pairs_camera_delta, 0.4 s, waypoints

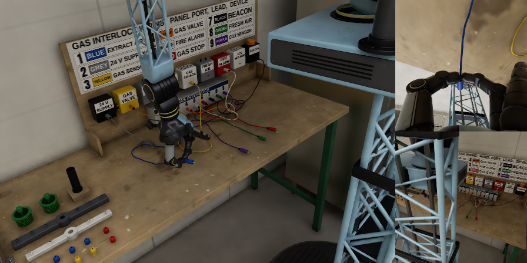R -46 97 1107, 22 82 53, 46 -56 69, 1, tips 0 -14 158, 30 118 163, 0 10 160, -30 125 157. Base. Camera 757, -9 -85 -53

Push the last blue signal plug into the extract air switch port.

position x=-15 y=-69 z=+27 rotation rx=-4.6 ry=-28.1 rz=-19.6 grip=-1 thumb thumb_x=+0 thumb_y=+3 thumb_z=-2 index index_x=+0 index_y=+1 index_z=-1 middle middle_x=+0 middle_y=-5 middle_z=-3 ring ring_x=+0 ring_y=+3 ring_z=-3 | base forward=+0 left=+0 turn_left=+0.0
